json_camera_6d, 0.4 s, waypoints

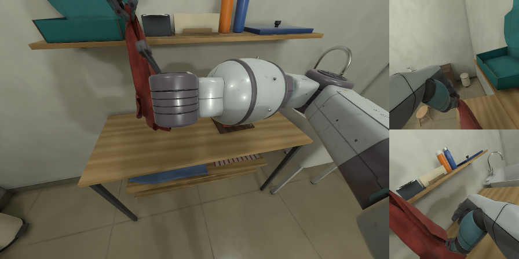R -93 -139 457, -61 -6 79, 72 -47 51, 51, tips 21 22 153, 30 93 154, 6 94 154. L -190 -330 360, -25 57 78, 89 -19 42, 0, tips 21 -49 154, 30 -65 156, 6 -61 154. Base. Camera 592, 0 -73 -68
{"right": {"position": [-0.093, -0.139, 0.457], "rotation": [-0.339, -0.881, -0.330, 0.718, -0.469, 0.515], "gripper": 0.051, "thumb": [0.021, 0.022, 0.153], "index": [0.030, 0.093, 0.154], "middle": [0.006, 0.094, 0.154]}, "left": {"position": [-0.190, -0.330, 0.360], "rotation": [-0.384, -0.799, 0.462, 0.890, -0.186, 0.417], "gripper": 0.000, "thumb": [0.021, -0.049, 0.154], "index": [0.030, -0.065, 0.156], "middle": [0.006, -0.061, 0.154]}, "base": [0.000, 0.000, 0.000]}

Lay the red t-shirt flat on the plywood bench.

{"right": {"position": [-0.103, -0.137, 0.456], "rotation": [-0.317, -0.894, -0.317, 0.755, -0.440, 0.486], "gripper": 0.058, "thumb": [0.021, 0.018, 0.153], "index": [0.030, 0.097, 0.154], "middle": [0.006, 0.098, 0.154]}, "left": {"position": [-0.190, -0.330, 0.359], "rotation": [-0.385, -0.799, 0.462, 0.889, -0.187, 0.417], "gripper": 0.000, "thumb": [0.025, -0.080, 0.140], "index": [0.028, -0.042, 0.146], "middle": [0.007, -0.053, 0.150]}, "base": [0.000, 0.000, 0.000]}
